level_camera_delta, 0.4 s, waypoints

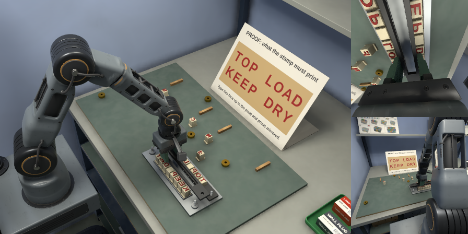R -21 992 878, 0 100 2, -84 1 -53, 35. Base. Camera 1070, 0 69 73, 100 0 0

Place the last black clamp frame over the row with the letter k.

R478502488499500501465 B500500500
